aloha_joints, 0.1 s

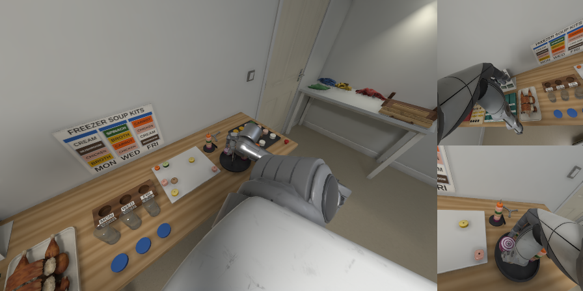R joints -31 40 23 128 27 -69 62, 352 -603 184, 23 18 -96, 60 -80 -1, 22, tips 14 23 134, 16 74 135, 7 48 68, -11 47 60. L joints 112 67 -61 113 -87 97 -107, 473 118 636, 0 0 -100, -100 0 0, 104, tips 9 10 133, 25 -112 135, 6 -113 135, -11 -113 131. Torso joints 921. Base. Head -59 43. Camera 96 -73 765, 37 -63 -68, -86 -51 0
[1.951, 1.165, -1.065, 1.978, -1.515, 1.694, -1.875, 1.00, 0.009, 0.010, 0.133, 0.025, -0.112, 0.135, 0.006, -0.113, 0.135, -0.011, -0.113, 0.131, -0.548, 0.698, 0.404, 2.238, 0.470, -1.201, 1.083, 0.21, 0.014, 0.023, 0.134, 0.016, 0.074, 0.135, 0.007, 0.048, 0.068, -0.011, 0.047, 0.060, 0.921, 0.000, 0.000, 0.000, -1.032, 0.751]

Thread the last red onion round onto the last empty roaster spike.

[1.951, 1.165, -1.065, 1.978, -1.516, 1.694, -1.875, 1.00, 0.009, 0.010, 0.133, 0.025, -0.112, 0.135, 0.006, -0.113, 0.135, -0.011, -0.113, 0.131, -0.571, 0.689, 0.465, 2.204, 0.476, -1.193, 1.092, 0.07, 0.014, 0.034, 0.132, 0.018, 0.064, 0.133, 0.007, 0.048, 0.068, -0.011, 0.047, 0.060, 0.921, 0.000, 0.000, 0.000, -1.032, 0.751]
